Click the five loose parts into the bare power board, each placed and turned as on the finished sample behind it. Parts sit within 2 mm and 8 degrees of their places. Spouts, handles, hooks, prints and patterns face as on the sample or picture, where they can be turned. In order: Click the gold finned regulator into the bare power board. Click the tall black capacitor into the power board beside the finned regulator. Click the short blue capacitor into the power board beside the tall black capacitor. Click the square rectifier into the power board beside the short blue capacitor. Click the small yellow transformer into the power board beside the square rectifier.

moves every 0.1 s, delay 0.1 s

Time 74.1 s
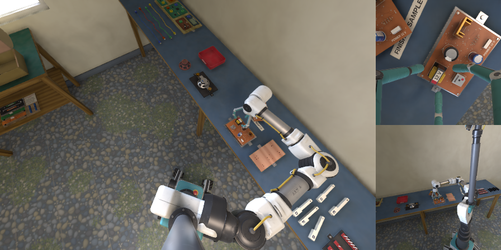C568 R585731354501600501415501447063t500462699i532519700m467519699e625658270

R545477461515500489500e530491433
R550478457517500488500
R550479457518500488500
R547482460516500488500
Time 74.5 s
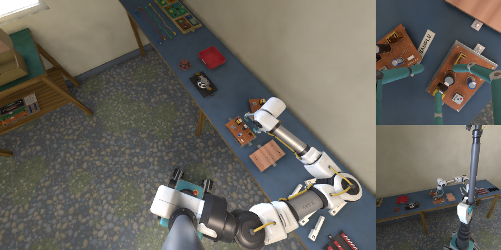C568 R601722343513597519417521449063t500462699i532519700m467519699e635654248

R541484465514500489500
R531487474510500492500
R520491482507500494500
R510495491
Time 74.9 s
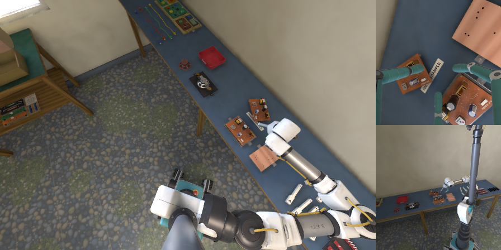C568 R618716331526589537421542455063t500462699i532519700m467519699e639655221

hold
hold
hold
hold
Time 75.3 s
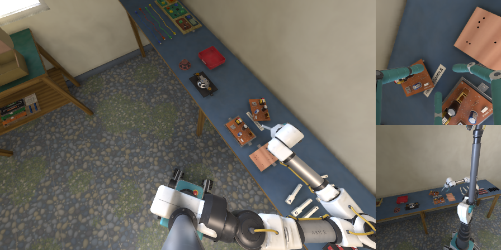C568 R621715330528588539422544456063t500462699i532519700m467519699e639655219

hold
hold
hold
hold
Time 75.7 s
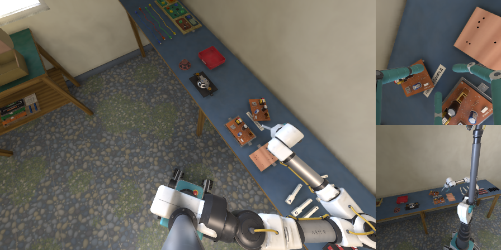C568 R621715330528588539422544456063t500462699i532519700m467519699e639655219

hold
hold
hold
hold
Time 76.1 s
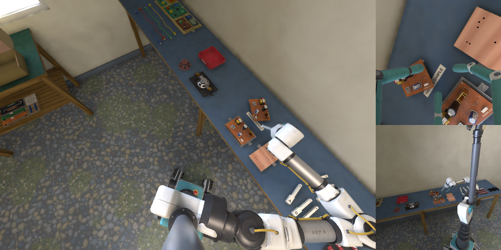C568 R621715330528588539422544456063t500462699i532519700m467519699e639655219

done
